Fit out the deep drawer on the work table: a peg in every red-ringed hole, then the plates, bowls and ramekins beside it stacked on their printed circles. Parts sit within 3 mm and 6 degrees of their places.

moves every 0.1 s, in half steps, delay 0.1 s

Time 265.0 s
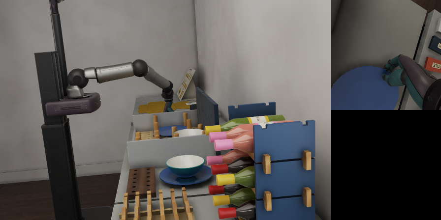C511 R504632819565573480430568522000t515545623i523560624m506560624r490542556l478541551e457533757

R490478502486500451500e484452540
R490478502486500451500e482458549
R490476502486500451500e478460556
R492474500486500451500
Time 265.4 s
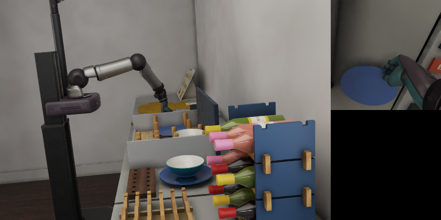C511 R504628819582551474451586515000t515545623i523559624m506559624r490542556l478541551e454526764

R493472502486500451500
R494464500486500451500t502521490i500494498m500491496r500501500
R494454500486500454500
R496444499486500454500
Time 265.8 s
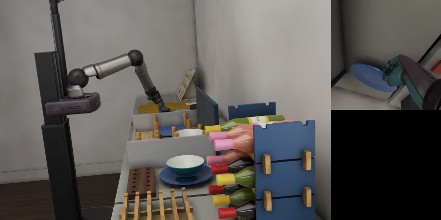C511 R504622819593523471478597507001t516543624i523558623m506559623r490543556l478541551e450521774

R496438499486500454500t501522489i499496499
R499430499487500458500e474482542
R497420500490500466500e478472523
R493406499492502476500e480456506
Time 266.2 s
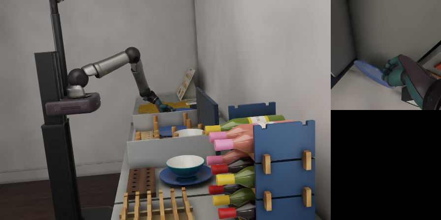C511 R503611819595500470500600500002t516543624i523559624m506560623r490543556l478541551e445517780

R483394498e477438492
R463394496e474428487
R438406494e470428488
R412430494498500496500e467440497
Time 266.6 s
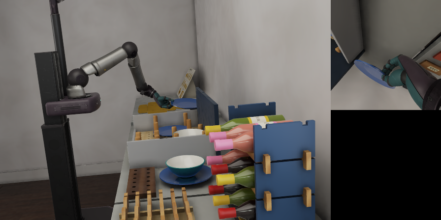C511 R500596819595495470505600498002t516543624i523559624m506560623r490543556l478541551e442506778

R395458495t500523489e469458509
R398478495e474474516
R411490493
R435494494
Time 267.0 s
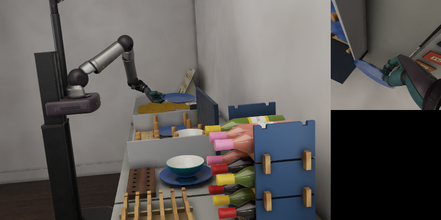C511 R483590819595494470505600498002t515543624i523559624m506560624r490543556l478541551e437499778

hold
hold
R494498497
hold
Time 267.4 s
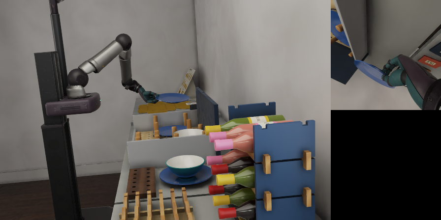C511 R478589818595494470505600498002t515543624i523559624m506560624r490543556l478541551e436498779

R497498497498500496500
hold
hold
B500499500
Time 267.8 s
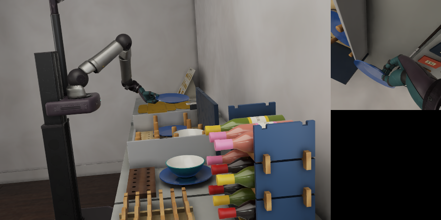C511 R478590818595494470506600498002t515543624i523559624m506560624r490543556l478541551e436499780

B500495500
B500486500
B500475500
B500465500
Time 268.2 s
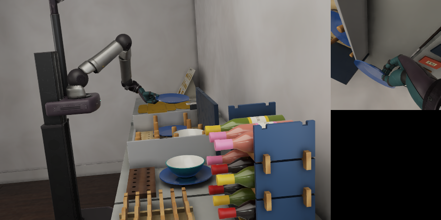C511 R478590813595494470506600498002t515543624i523560624m506561624r490543556l478541551e436498774

B500457500
B500450500
R499496499498500496500 B499444501
R499496499t499523488i500494498 B499439501
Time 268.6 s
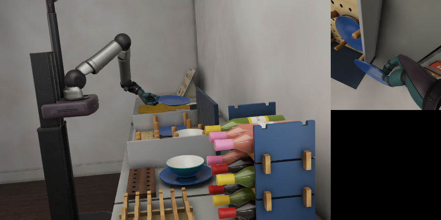C511 R479590795595494470506600498003t515543624i523560624m506561624r490543556l478541551e437498753

B500435500
B500433500
R499498499500500497500 B500432500
R497498500 B499433501
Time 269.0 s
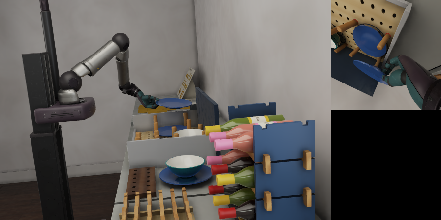C511 R480589766595493470506600498003t514543623i524560624m506561624r490543556l478541551e437499724

B499435501
B500439500
B500445500
B500452500
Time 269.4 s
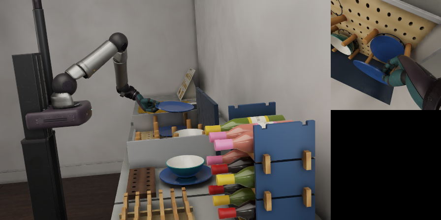C511 R481589735595493470506600498002t514543623i524560624m506561624r490543556l478541551e438499697

B500459500
B500468500
B500477500
Rt501523489i499495499m499487495 B500487500
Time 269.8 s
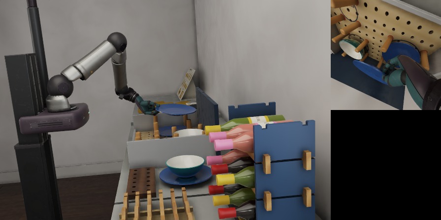C511 R481589721595493470506600498002t514543623i524560624m506561624r490543556l478541551e439499683

hold
hold
R493498516497498494500 B500500500
R488498533496494493500
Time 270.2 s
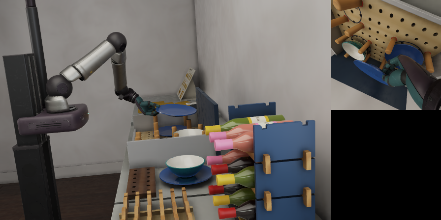C511 R481590720595493470506600498003t514543623i523560624m506561624r490543556l478541551e439499682

R482500554494490492500
R478506573493488490500
R474518586493486488500e484548564
R473530590493484488500
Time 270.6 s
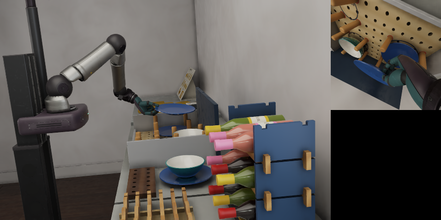C511 R478591731597489477510599495003t514543623i523560624m506561624r490543556l478541551e436504690

R476544579493486488500
R479552563494488489500
R486554539496492493500
R492548520
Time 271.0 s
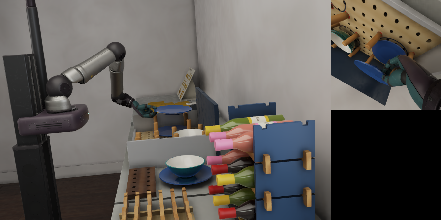C511 R475598742597484483515599493003t514543623i523560624m506561624r490543556l478541551e433514700

R496532507
hold
hold
hold
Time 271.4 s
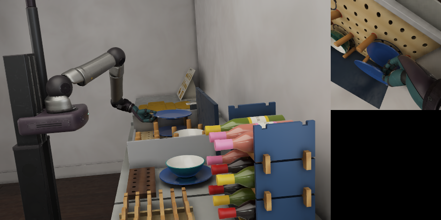C511 R475603744597484485515599493003t514543623i523560624m506561624r490543556l478541551e433517702

hold
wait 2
R490500493500500492500
R483506489501498487500
R480520489501500493500e500520508
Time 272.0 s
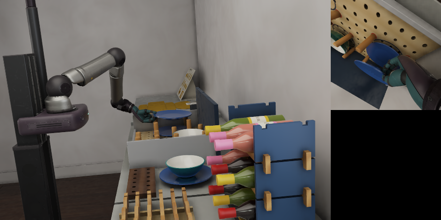C511 R474603744597483485517598493003t514543623i523560624m506561624r490543556l478541551e432518703

R486532492502500504500
R491542495503502517500
R498548496504502525500
R501540496507502531500
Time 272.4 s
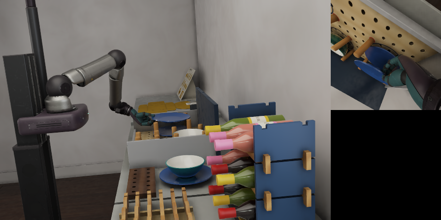C511 R472610743598489484510599494003t514543623i523560624m506561624r490543556l478541551e435521702

R504532496507502537500
R507520496510502539500
R508512497510500542500e543488439
R508506497511500543500e545488435
